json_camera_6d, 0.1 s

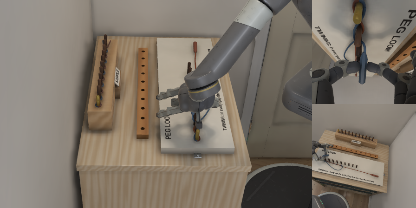R 122 7 1547, -2 24 97, -100 -1 -2, 12, tips 0 -21 158, 30 109 168, 0 15 160, -30 110 168. Base. Camera 1862, 2 -78 -62
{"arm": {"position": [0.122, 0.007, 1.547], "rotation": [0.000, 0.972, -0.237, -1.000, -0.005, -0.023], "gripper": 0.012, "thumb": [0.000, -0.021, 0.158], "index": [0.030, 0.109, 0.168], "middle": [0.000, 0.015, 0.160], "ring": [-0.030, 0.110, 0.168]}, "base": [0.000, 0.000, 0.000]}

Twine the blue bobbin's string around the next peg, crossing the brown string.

{"arm": {"position": [0.114, -0.003, 1.561], "rotation": [0.000, 0.971, -0.237, -1.000, -0.006, -0.028], "gripper": 0.000, "thumb": [0.000, -0.019, 0.158], "index": [0.030, 0.111, 0.167], "middle": [0.000, 0.011, 0.159], "ring": [-0.030, 0.111, 0.167]}, "base": [0.000, 0.000, 0.000]}
